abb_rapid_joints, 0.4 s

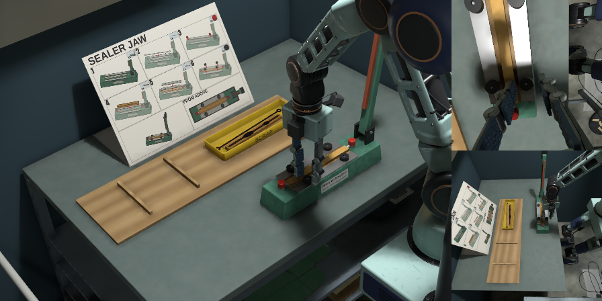R joints -30 18 -31 126 15 39 69, 404 14 92, 0 0 -100, -99 -16 0, 36. Torso joints 374. Base. Camera -523 875 1151, 65 -45 -61, -61 -79 -8
MoveAbsJ [-29.7,18.1,-31.0,126.0,14.7,39.2,69.1], vmax, fine, tool0;
g_MoveTo 36.5;
Set_torso [374.3];
Set_base [0.0,0.0,0.0];

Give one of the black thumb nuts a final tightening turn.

MoveAbsJ [-29.6,18.3,-30.9,126.2,15.0,38.7,68.9], vmax, fine, tool0;
g_MoveTo 11.5;
Set_base [0.1,-0.1,0.0];
